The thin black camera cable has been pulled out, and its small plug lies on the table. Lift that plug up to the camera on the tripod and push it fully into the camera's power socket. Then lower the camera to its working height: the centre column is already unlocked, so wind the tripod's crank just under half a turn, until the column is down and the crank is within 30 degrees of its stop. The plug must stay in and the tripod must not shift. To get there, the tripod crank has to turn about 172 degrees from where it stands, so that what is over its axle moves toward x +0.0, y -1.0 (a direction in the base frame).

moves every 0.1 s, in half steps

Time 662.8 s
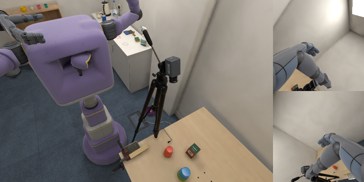C549 R422555366594513533529526408083t517489604i526592607m507592607e340595333 L512550466525505403403498475083t517511604i526408607m507408607e499611538

R496498502 L496498502t500499500i500501500m500501500
R501504498496498502500 L505504497501502498500t500489501i500512500m500512500
R508512491487496502500 L522516490504504498500
R516524485478494504500 L543530481507508495500t500485501i500511500m500511500
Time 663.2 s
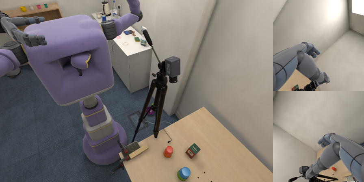C549 R424557365593516534531521407083t517489604i526592607m507592607e340597333 L515553464523507403403500477067t517501605i526419607m507419607e499613537

R524534478471490506500 L561544473511510494500t500487500i500511500m500511500
R531542474465488510500 L576554468515512492500t500487500i500512500m500512500
R533548471460486510500 L587562464515514492500t500488500i500512500m500512500
R536552468455484509500 L592566461515514492500t500490500i500512500m500512500
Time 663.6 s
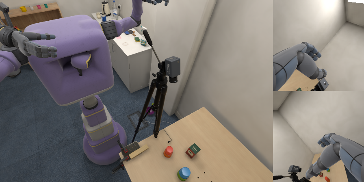C549 R431568359587533536539497408083t517489604i526592607m507592607e339605332 L533566456513517402401508488038t517486606i526432607m507432607e497623538

R537554466455484509500 L594566459516514490500t500497499i500503499m500501499
R539554468454486510500 L594566459516514490500t501486497i500510497m500505498
R539554468454486510500 L594568459516514490500t500498500i500503500m500503500e520498486
R538554469454484510500 L594568459516514490500t500502500i500501500m500500501e531494479
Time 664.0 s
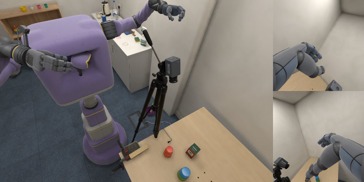C549 R439579352581549532550473418083t517489604i526592607m507592607e338613332 L552580448505527404401515499022t517477604i526439605m507439605e498625536

R538554469454484510500 L594566459516514490500t500492499i500508499m500504500e537486476
R538554469454484510500 L594568459516514490500t500501500i500501500m500500501e543482471
R538554469454484510500 L592566458516514490500t500492499i500506499m500503500e550482461
R538554469454486510500 L592566458518514492500t500505502i500498501m500498501
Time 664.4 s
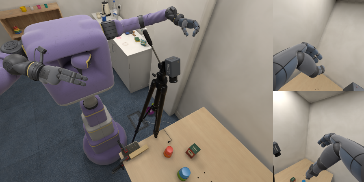C549 R450594344572567520563450441083t517489604i526592607m507592607e340617332 L576598437495540409403522515018t517475604i526442606m507442606e508622530

R538554469454486510500 L592564458518516489500t500504501
R538556469455484512500 L591566460518514489500t500505501
R535552469454484510500 L592564458516514490500m500499500
R529548472458486509500 L585560460516514490500
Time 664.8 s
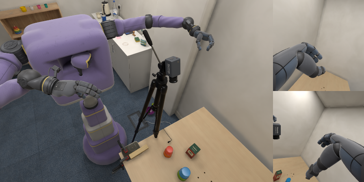C549 R458607336564576503573439469083t517489604i526592607m507592607e344618332 L597614427488552416408525529024t517480606i526440607m507440607e520615516

R528542477465488507500 L574552466514512491500
R521534482471490506500 L561540473512508492500
R515526486476494506500 L545530481508506494500
R507514492485496502500 L526518488504504495500e522492445
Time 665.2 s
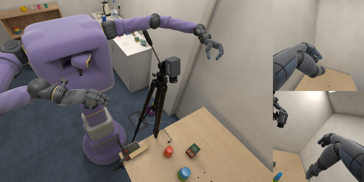C549 R464614332561579492578439487083t517489604i526592607m507592607e347618332 L610623422485559421411527537025t517480606i526439607m507439607e529606498

R500504497
R496498502 L496498502501500498500
R495496503500500500500
hold
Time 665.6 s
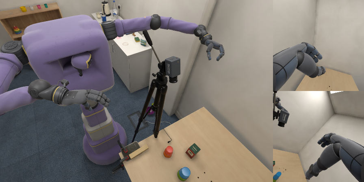C549 R464615332561579491578438488083t517489604i526592607m507592607e348618332 L611624422485560421411527538025t517480606i526439607m507439607e530607496

hold
L496496499
hold
R493496502 L492492501
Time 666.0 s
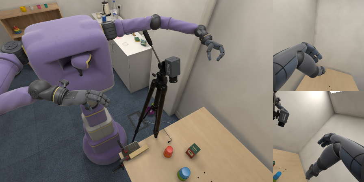C549 R464615332561579491578439488083t517489604i526592607m507592607e348618332 L611624421485560421411527538025t517480606i526439607m507439607e530607496

R492494503 L490490502
hold
hold
hold
L494498500
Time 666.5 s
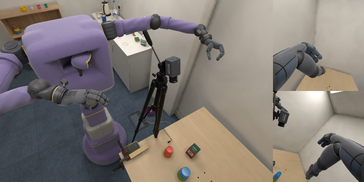C549 R464614332561579491578439488083t517489604i526592607m507592607e347618332 L610623421485560421411527537025t517480606i526439607m507439607e530607496

R496502502 L494500500
R496510502e503510500 L496508502e501516496
R496518502e503520500 L496516502e501530496
R496524502e503528500 L496524502e501536496
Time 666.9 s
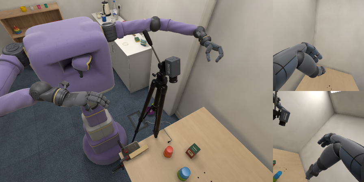C549 R464618332561579491578439488083t517489604i526592607m507592607e347621332 L610627421485560421411527538025t517480606i526439607m507439607e530610496

R496528502e503532500 L494528500e501538496
R496538502e503540500 L494536500e501546496
R496546502e503546500 L496542502e501554496
R496550502e500550500 L496548502e501554496
